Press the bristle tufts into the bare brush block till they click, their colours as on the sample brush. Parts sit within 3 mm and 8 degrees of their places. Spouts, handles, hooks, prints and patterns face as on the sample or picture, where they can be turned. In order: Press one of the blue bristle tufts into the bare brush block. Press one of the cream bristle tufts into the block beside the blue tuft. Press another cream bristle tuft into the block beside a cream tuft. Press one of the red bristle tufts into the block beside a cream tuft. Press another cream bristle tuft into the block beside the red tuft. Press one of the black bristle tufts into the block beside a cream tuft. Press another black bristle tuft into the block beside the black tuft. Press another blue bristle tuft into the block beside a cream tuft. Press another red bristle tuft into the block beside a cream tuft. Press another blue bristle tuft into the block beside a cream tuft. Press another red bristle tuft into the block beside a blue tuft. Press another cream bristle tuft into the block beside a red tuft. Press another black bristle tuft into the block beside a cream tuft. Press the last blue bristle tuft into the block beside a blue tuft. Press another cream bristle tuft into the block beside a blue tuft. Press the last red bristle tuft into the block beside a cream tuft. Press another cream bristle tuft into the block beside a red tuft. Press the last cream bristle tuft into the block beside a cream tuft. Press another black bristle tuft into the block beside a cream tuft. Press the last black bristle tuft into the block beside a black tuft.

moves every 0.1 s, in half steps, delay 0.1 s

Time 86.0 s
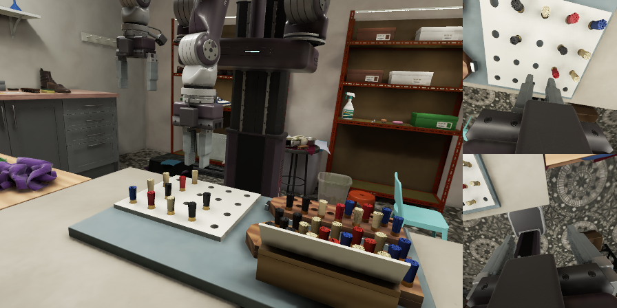C515 R434506443500600500409500542094e442381457 L484544391501600499409501541025e502422412

L479550508
L492546503
L498536501
L501518502500500503500
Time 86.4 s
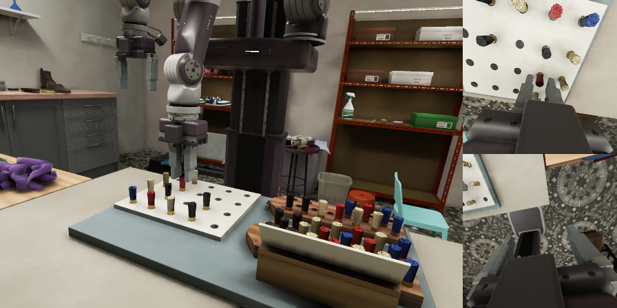C515 R434506443500600500409500542094e442381457 L477554393501600500409501541025e498432413

hold
hold
hold
L500500500500500500475
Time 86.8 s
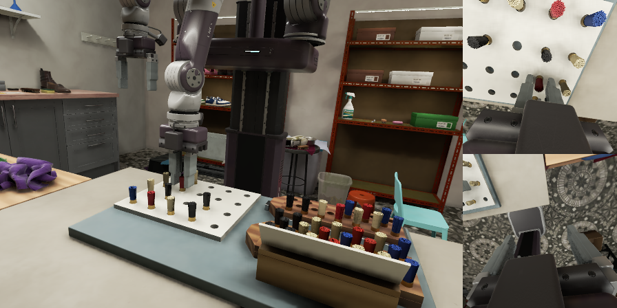C515 R434506443500600500409500542094e442381457 L477556393500600500409500541025e498434413

hold
hold
hold
L503496500
L503480500
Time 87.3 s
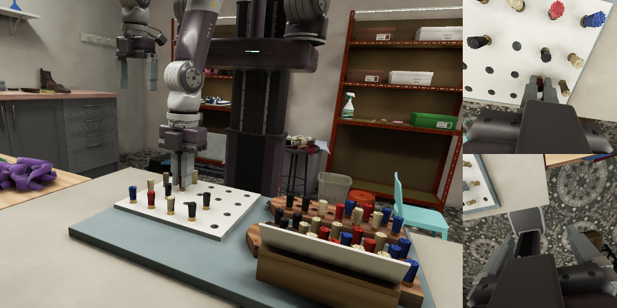C515 R434506443500600500409500542094e442381457 L477557393500600500409500541013e498435413

L504460502
L512436499
L527426493
L557438483
